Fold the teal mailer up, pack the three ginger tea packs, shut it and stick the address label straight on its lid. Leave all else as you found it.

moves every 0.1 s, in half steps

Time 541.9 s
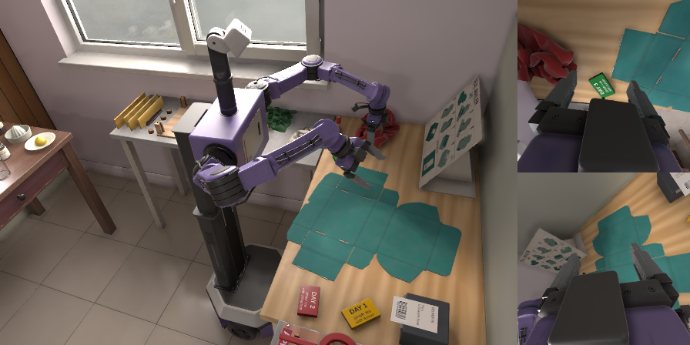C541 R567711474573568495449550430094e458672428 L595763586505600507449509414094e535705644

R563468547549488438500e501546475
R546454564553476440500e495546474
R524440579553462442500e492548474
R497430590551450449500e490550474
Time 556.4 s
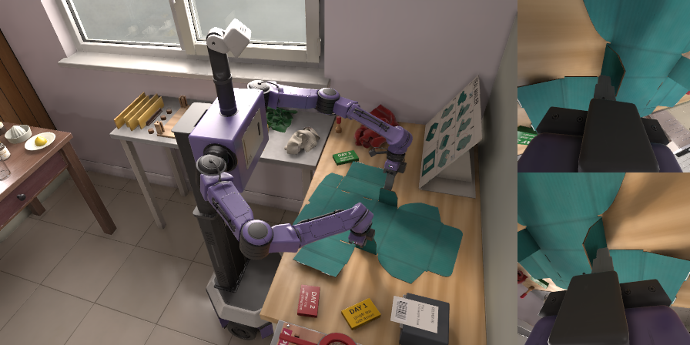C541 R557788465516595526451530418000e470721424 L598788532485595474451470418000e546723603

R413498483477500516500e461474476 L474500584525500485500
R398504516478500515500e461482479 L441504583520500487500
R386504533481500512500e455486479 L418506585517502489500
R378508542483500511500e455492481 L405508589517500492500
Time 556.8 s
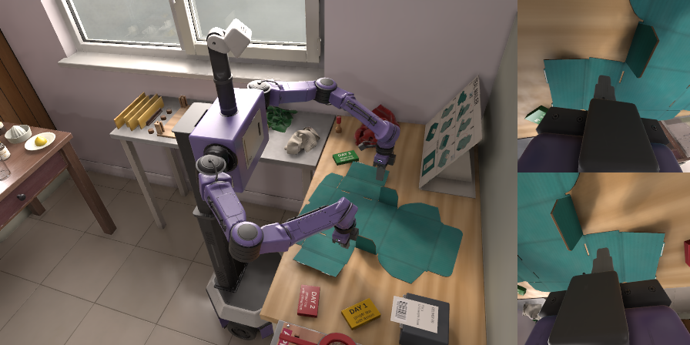C541 R541788464508599512449515415000e463717420 L590788547494599488449486415000e544719620

R375510542483500511500e457492483 L402510589517500492500
R375510542484500512500e462492486 L404510587517500492500
R377510544484500512500e472494491 L404512587516500493500
R375508545484500512500e476496492 L405510589516500493500
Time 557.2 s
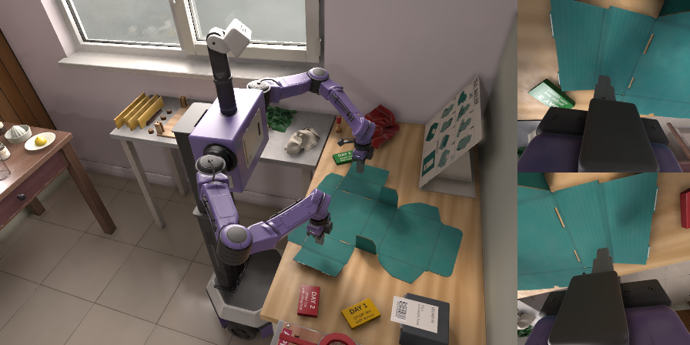C541 R519790472502600502448503415000e456716417 L573790563499600498448498414000e538717638

R378510545484500512500e485500495 L406510584516500493500
R397510536487500509500e490502498 L420512572513500493500
R421518527490500507500e497506500 L437518556512500495500
R450536514e500514503 L465538536
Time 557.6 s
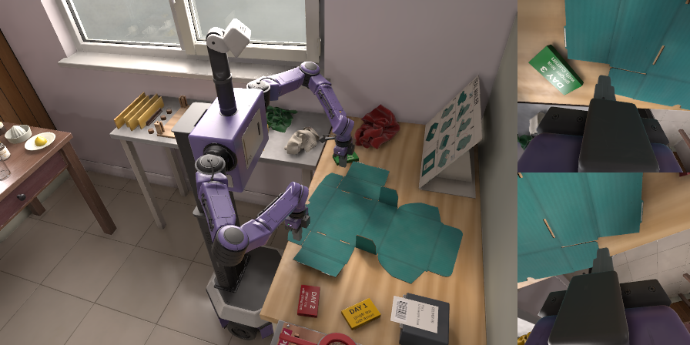C541 R500792479497600494448493415000e453716417 L559792576504600505449507414000e530715650

R472552505497500503500e504520504 L484552521
R489544500e504518504 L497546511
Re503510503
hold
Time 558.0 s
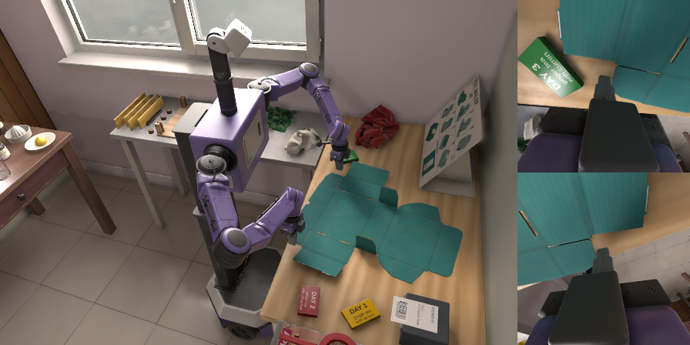C541 R497799479496600492448491415000e454719417 L557799579504600507449508415000e529718651

hold
R497500500
R499504499 L499502499
R500518500 L499516499
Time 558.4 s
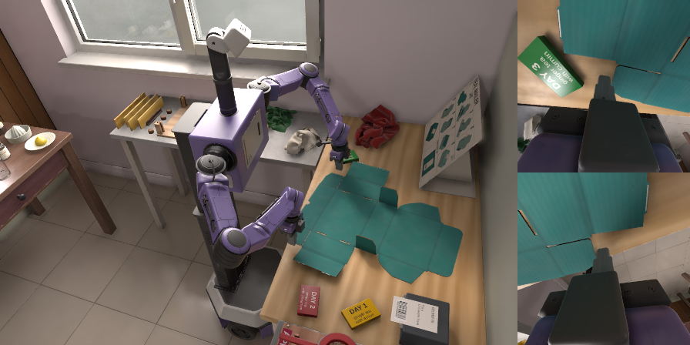C541 R496799479496600493448492415000e454719417 L557799579504600507449508415000e529718651

R500530503 L499530499
R501532504 L497534497
R503524506 L499526496
R505512506 L496514493
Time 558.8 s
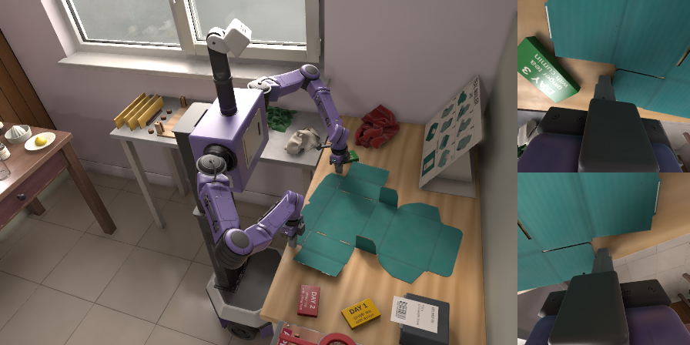C541 R497804480496600493448491415000e455721418 L556804579504600507449508415000e530719649

R504506507 L495504491
R505502509 L493502490
R505500509 L492500488
R505498509 L495498491
